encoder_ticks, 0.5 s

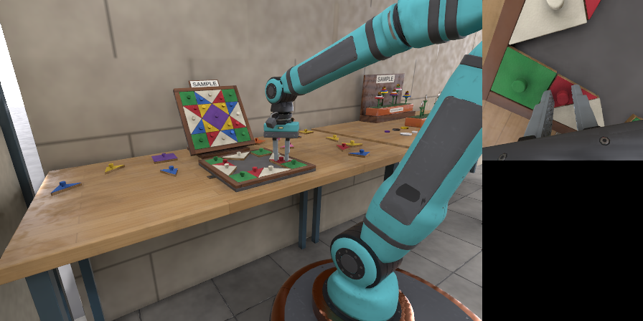R joints 5 -25 135 0 71 52, 382 -26 34, 0 0 -100, 84 55 0, 25. Camera -183 603 286, 75 -60 -29, -63 -77 -4
2100,1763,3578,2048,2852,2643,25

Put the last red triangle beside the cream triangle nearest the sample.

2132,1753,3540,2049,2899,2585,25
